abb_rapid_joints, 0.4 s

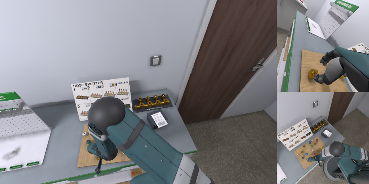R joints -58 52 123 -38 0, 307 421 89, 5 8 -100, 53 84 9, 43, tips 15 18 124, 24 75 125, 7 76 125. Torso joints 835. Base. Camera 20 172 928, 69 -1 -73, -2 -100 0
MoveAbsJ [-57.8,52.3,123.3,-37.6,0.1], vmax, fine, tool0;
g_MoveTo 42.9;
Set_thumb [15.4,17.8,124.0];
Set_index [23.7,75.4,125.4];
Set_middle [6.5,76.0,124.9];
Set_torso [835.3];
Set_base [0.0,0.0,0.0];

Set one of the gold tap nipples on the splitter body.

MoveAbsJ [-57.7,57.3,120.7,-40.1,0.1], vmax, fine, tool0;
g_MoveTo 43.4;
Set_thumb [15.5,17.6,124.0];
Set_index [23.6,76.3,125.4];
Set_middle [6.5,76.1,124.9];
Set_base [0.2,0.0,0.0];
